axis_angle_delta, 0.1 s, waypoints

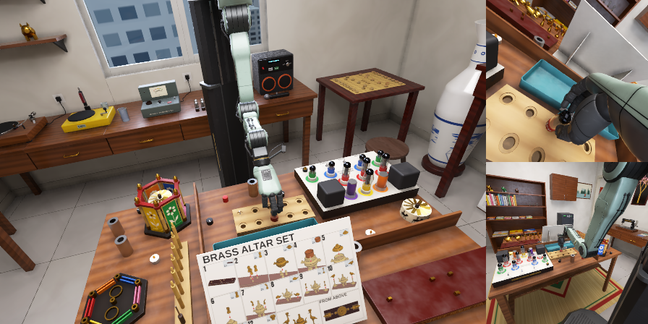R 593 -257 101, 0 0 -100, 91 -42 0, 37, tips 20 28 149, 31 84 150, 8 84 150, -13 49 80. Base. Camera 1174 -711 818, -71 42 -56, 56 82 -10

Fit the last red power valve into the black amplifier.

position: 0.0 0.0 -0.7; rotation: -0.55 -0.75 -0.36 0.2; gripper: 3.1; thumb: 0.0 0.1 0.0; index: 0.0 -0.1 0.0; middle: 0.0 -0.1 0.0; ring: 0.0 0.0 0.1
base: 0.0 0.0 -0.1
